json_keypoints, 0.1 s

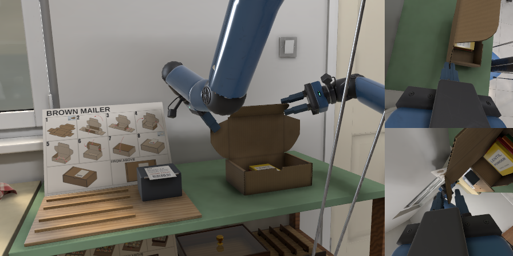R 538 -83 247, 43 86 -27, -55 0 -84, 30. L 582 157 190, -2 -58 -81, -100 0 2, 2. Base. Camera -428 517 376, 95 -27 -17, -28 -96 -4
{"right": {"points": [487.1, -186.5, 279.9, 551.8, -83.1, 268.1, 524.5, -82.9, 226.2]}, "left": {"points": [583.7, 226.8, 287.5, 570.9, 157.3, 189.9, 592.8, 157.2, 189.6]}, "base": [0.0, 0.0, 0.000]}

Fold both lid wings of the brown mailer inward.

{"right": {"points": [483.4, -194.2, 282.4, 548.9, -90.8, 271.9, 520.0, -90.6, 227.5]}, "left": {"points": [583.6, 226.6, 286.8, 571.5, 157.3, 189.0, 591.8, 157.2, 188.7]}}
